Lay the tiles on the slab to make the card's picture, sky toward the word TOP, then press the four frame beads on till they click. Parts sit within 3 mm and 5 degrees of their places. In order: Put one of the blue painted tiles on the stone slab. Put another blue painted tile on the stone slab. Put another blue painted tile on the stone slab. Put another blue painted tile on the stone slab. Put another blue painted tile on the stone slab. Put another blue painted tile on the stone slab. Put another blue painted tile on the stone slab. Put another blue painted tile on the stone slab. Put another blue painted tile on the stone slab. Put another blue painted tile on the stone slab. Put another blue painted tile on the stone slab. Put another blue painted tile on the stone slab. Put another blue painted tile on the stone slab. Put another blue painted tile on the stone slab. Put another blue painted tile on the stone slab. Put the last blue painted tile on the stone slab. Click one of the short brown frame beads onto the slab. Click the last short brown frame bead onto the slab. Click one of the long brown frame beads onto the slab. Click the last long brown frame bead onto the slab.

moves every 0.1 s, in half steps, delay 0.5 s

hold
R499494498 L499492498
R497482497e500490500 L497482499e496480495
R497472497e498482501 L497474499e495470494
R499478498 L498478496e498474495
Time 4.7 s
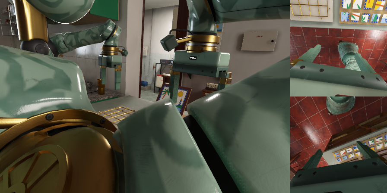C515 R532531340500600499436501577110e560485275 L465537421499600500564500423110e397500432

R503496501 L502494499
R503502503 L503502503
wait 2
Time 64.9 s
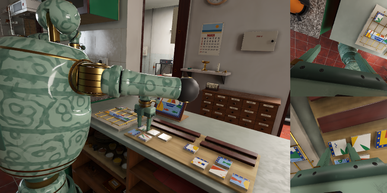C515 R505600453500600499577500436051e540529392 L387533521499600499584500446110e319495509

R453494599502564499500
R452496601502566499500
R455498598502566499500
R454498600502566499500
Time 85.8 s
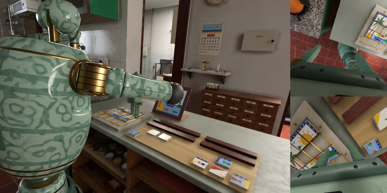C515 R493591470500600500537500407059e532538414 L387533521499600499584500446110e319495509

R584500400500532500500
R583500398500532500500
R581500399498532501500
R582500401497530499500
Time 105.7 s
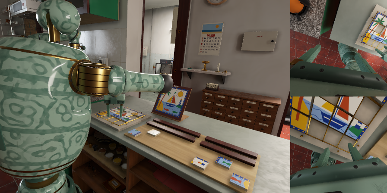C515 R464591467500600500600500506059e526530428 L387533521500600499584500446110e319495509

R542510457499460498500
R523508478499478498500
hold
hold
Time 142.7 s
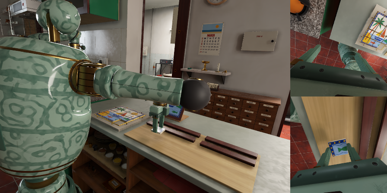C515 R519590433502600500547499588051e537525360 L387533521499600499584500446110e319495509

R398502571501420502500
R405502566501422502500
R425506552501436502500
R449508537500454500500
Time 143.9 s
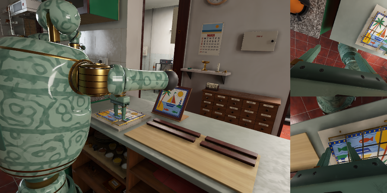C515 R469592467500600500423500564051e528526426 L387533521499600499584500446110e319495509

R500518500500500500510
R500508500500500500508
hold
hold
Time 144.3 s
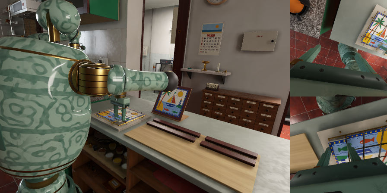C515 R469594467500600500423500564051e528528425 L387533521499600499584500446110e319495509

hold
hold
R499486498500500500488
R505470496
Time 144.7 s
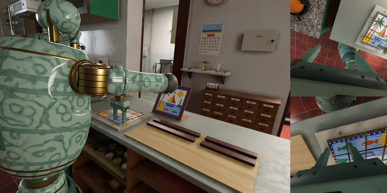C515 R469597467500600500423500564059e528530425 L387533521499600499584500446110e319495509

R530458489500510500500
R558456478499522498500
R586470467500532500500
R609486459500538500500
R616496456500540500500
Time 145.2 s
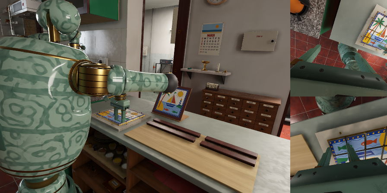C515 R469595467499600500423499564047e528529425 L387533521499600499584500446110e319495509

R618500455500540500500
R618500455499540498500
R619500457497540499500
R619500457499540498500
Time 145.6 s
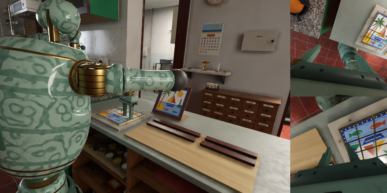C515 R485588461500600500436500577047e534524413 L387533521499600499584500446110e319495509

R619500457499540498500
R621498456499540498500
R619498457500540500500
R620500459499540498500
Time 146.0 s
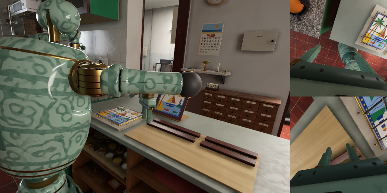C515 R511588451500600500462500593047e540523389 L387533521499600499584500446110e319495509

R619500457499540498500
R621498456499540498500
R621498456499540498500
R621500456499540498500
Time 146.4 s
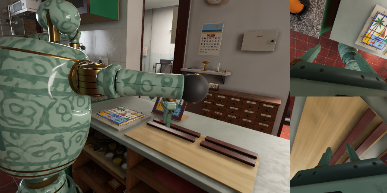C515 R537588442500600499492501600047e540523372 L387533521499600499584500446110e319495509

R617500458499540498500
R616498460499540498500
R610498461499540498500
R587498469499532498500
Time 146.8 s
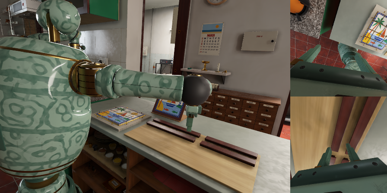C515 R563588432499600499523502597047e538523366 L387533521499600499584500446110e319495509

R563498478498522496500
R533500489498512496500
hold
R501500502
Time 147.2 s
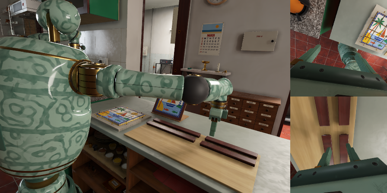C515 R588588423498600498551502586047e539524370 L387533521499600499584500446110e319495509

hold
R500500500
R505508496
R511516491
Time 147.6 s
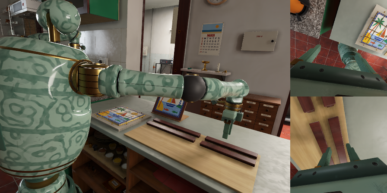C515 R600588418499600498563502577047e540525380 L387533521499600499584500446110e319495509

R516520491
R514522492
R508530494
R504534498
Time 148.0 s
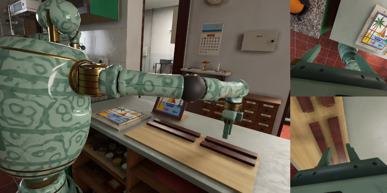C515 R600588418499600498563502578047e540525380 L387533521499600499584500446110e319495509

R500528500
R499516498
R500506500
hold
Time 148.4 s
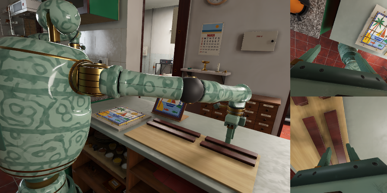C515 R603593416499600498563502578047e540527383 L387533521499600499584500446110e319495509

hold
R499498498502500499474
hold
hold
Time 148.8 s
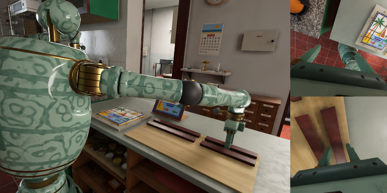C515 R603599416499600498563502578047e540530385 L387533521499600499584500446110e319495509

hold
hold
hold
hold
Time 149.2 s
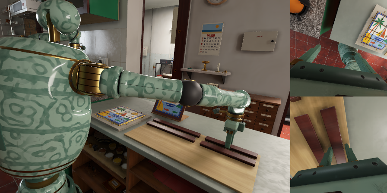C515 R603599416499600498563502578034e540530385 L387533521499600499584500446110e319495509

R500484500
R495468502
R472454511500488500500
R445450525500476500500
R415464541500466500500e496470443
R393484555499458503500e493482455
R382496560499456503500
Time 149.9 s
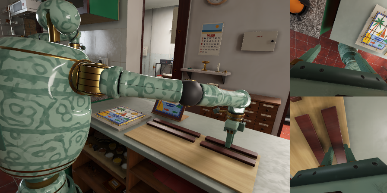C515 R603598416499600499563502578034e540529384 L387533521499600499584500446110e319495509

R382500560501456502500
R382500560501454502500
R382500560499454503500
R381500561499456503500
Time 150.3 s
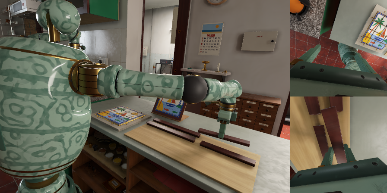C515 R592589422501600498550501587034e540523373 L387533521499600499584500446110e319495509

R382500560501456502500
R384500560501454502500
R382498560501454502500
R383498562501456502500e501494570
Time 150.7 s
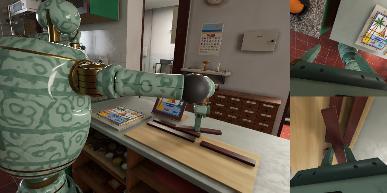C515 R567588435501600499518501598034e539523370 L387533521499600499584500446110e319495509

R381500563500454500500
R384500560500456500500
R384500560501456502500
R388502558501456502500
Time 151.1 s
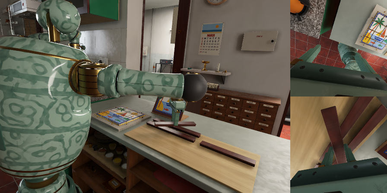C515 R542588449501600499483501599034e540523378 L387533521499600499584500446110e319495509

R395504555501456502500
R418510542501464502500
R444514528500474500500
R472510515500486500500
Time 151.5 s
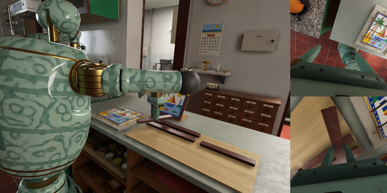C515 R516588462501600499451501587034e539522395 L387533521499600499584500446110e319495509

hold
hold
R499498498
R499500498
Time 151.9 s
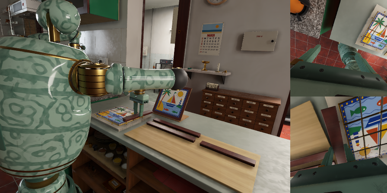C515 R494589474500600499427501568034e534523414 L387533521499600499584500446110e319495509

R500514500
R500526500
R500522500
R499512498
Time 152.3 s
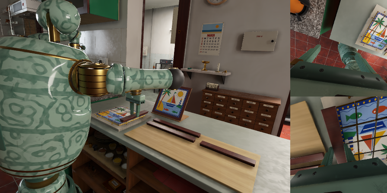C515 R490591476500600499423500563034e532524418 L387533521499600499584500446110e319495509

R499512498
R500512500
R500506500
hold
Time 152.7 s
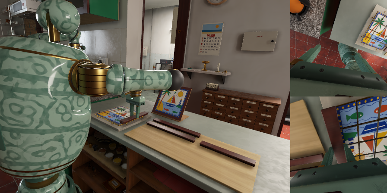C515 R490594476500600499423500563034e532525418 L387533521499600499584500446110e319495509

hold
R500512500
R501520497
R499520498
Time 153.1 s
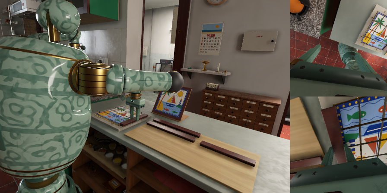C515 R490597476500600499423500563034e532527419 L387533521499600499584500446110e319495509

hold
hold
hold
R499510498
R499502498500500500500
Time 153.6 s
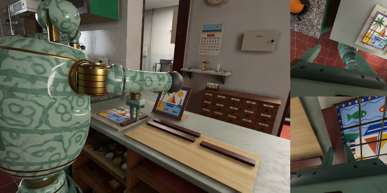C515 R490597476500600500423500564034e532527418 L387532521499600499584500446110e319495509

R500498500
R500494500
hold
hold
R498494501500500500513
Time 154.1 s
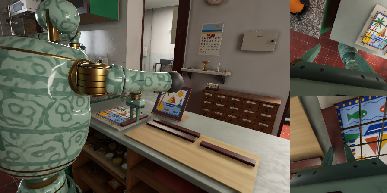C515 R490597476500600500423500564034e532527419 L387533521499600499584500446110e319495509

hold
R499496498
hold
R501492497
R499478498
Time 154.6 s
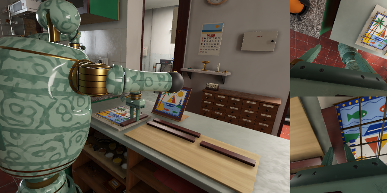C515 R490597476500600500423500564034e532527418 L387533521499600499584500446110e319495509

R513466490500506500500
R536458473500518500500
R562464454500530500500
R584480439500538500500
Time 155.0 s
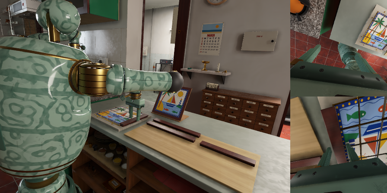C515 R490597476500600500423500564047e532527419 L387533521499600499584500446110e319495509

R596492432500542500500
R599498428500544500500
R599500428498544501500
R598500431498544501500
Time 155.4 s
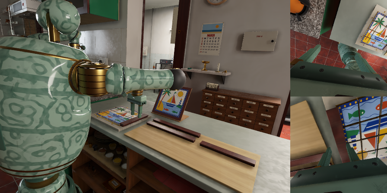C515 R494590473501600500427501568047e534523414 L387533521499600499584500446110e319495509

R598500431499544498500
R600500430499546498500
R600500430500544500500
R602500429500544500500
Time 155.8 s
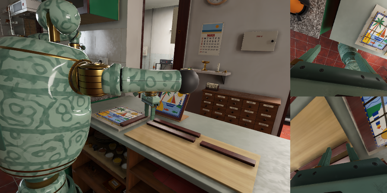C515 R514587459501600500452500588047e540522392 L387533521499600499584500446110e319495509

R600500430499544498500
R598500431499544498500
R598500431500544500500
R600500430498544501500
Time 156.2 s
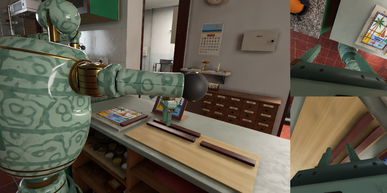C515 R536587443501600499484501599047e540522372 L387533521499600499584500446110e319495509

R599498433497544499500
R597498434499544498500
R582500443499538498500
R562500458499530498500
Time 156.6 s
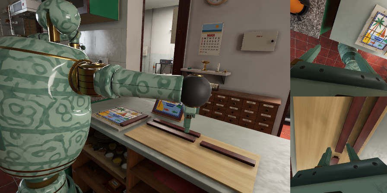C515 R558587428500600499518501598047e537523360 L387533521499600499584500446110e319495509

R538498476499520498500
R516498491
hold
hold
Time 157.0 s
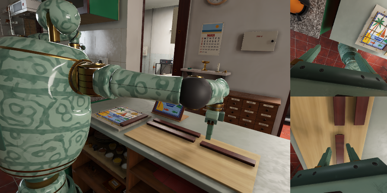C515 R580587412499600498550502586047e536523357 L387533521499600499584500446110e319495509

R507510497
R516520491
R518522485
R518522485
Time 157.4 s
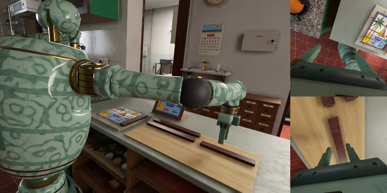C515 R589587406499600498564502577047e536523359 L387533521499600499584500446110e319495509

R511530491
R505536498
R500528500
R500516500
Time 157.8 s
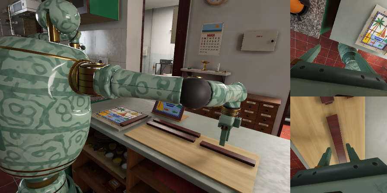C515 R591590405499600498563502577047e537524360 L387533521499600499584500446110e319495509

hold
hold
R499500498502500499474
hold
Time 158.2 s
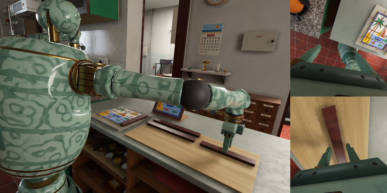C515 R594596403499600498563502578047e537526362 L387533521499600499584500446110e319495509

hold
hold
hold
hold
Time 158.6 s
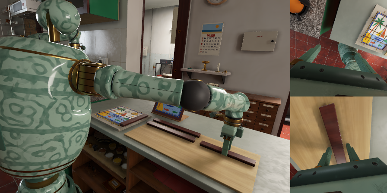C515 R594599403499600498563502578047e537526362 L387533521499600499584500446110e319495509

R498484501
R495468502
R478452514500492500500
R457444531500484500500
R430458549498478501500
R409480566498474501500
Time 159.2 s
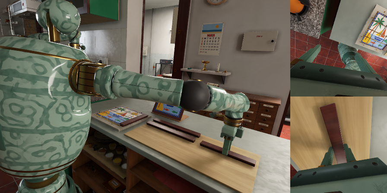C515 R594599403500600499563501578034e537526362 L387533521499600499584500446110e319495509

R402494574501472502500
R398498575501470502500e506492513
R398500575501470502500
R398498575501472502500
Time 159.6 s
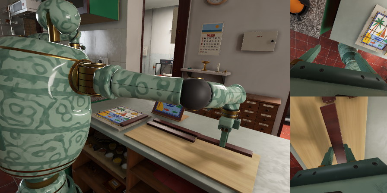C515 R589589407500600499558501581034e536524358 L387533521499600499584500446110e319495509

R398500575501472502500
R398500575501470502500
R398500575499470503500
R400500574499472503500
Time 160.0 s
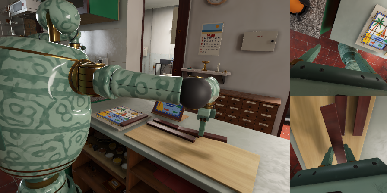C515 R568587422501600498540501592034e536523358 L387533521499600499584500446110e319495509

R400500574501472502500
R398500575503472501500
R400498574500472500500
R398498575500470500500
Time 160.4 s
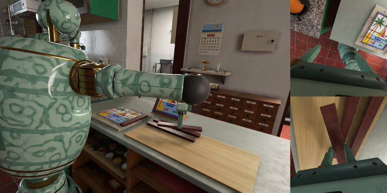C515 R546587439501600499519501598034e539523368 L387533521499600499584500446110e319495509

R399500573501470502500
R399500573501472502500
R400500574501472502500
R400500574501470502500
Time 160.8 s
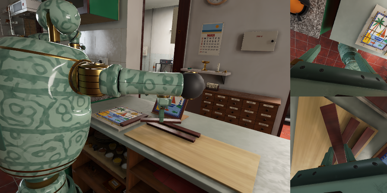C515 R525587455500600499497501600034e540523386 L387533521499600499584500446110e319495509

R402498574502472499500
R402498574502472499500
R400498574501472502500
R401500576501470502500
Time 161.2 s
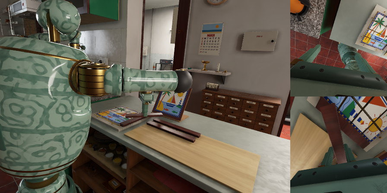C515 R502587472500600499475501597034e536524409 L387533521499600499584500446110e319495509

R401500576503470501500
R401498576502472499500
R404502575502472499500
R413508569503472501500
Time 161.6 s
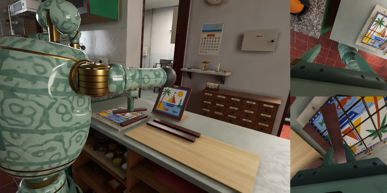C515 R480587488500600499454501589034e524523432 L387533521499600499584500446110e319495509

R434516552503478501500
R457520535503484501500
R480514518503490501500
hold
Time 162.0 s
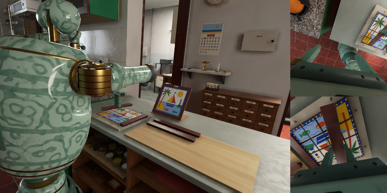C515 R458587505500600498436501577034e503522450 L387533521499600499584500446110e319495509

hold
R502498499
hold
hold
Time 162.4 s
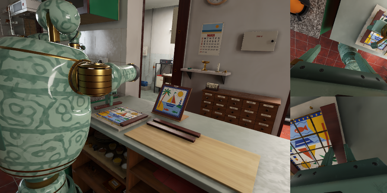C515 R442590516500600498424501564034e484524458 L387533521499600499584500446110e319495509

R500512500
R500526500
R500524500
R499516498
R499510498
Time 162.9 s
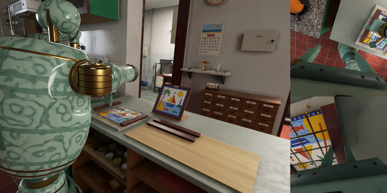C515 R442591517499600499423500563034e483525459 L387533521499600499584500446110e319495509

R499510498
R500506500
hold
hold
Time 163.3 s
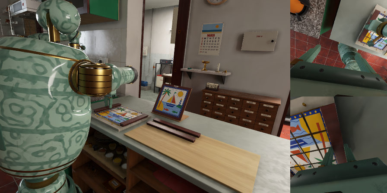C515 R442595517499600499423500563034e482527459 L387533521499600499584500446110e319495509

R500512500
R500520500
R500520500
R500520500
